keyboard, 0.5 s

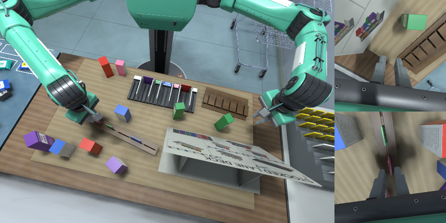R -263 620 230, 0 100 0, -41 0 -91, 18. L 383 532 208, 0 100 0, -26 0 96, 18. Base. Camera 728, 6 92 39, 100 -7 0

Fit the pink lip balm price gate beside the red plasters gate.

R> d1 f28
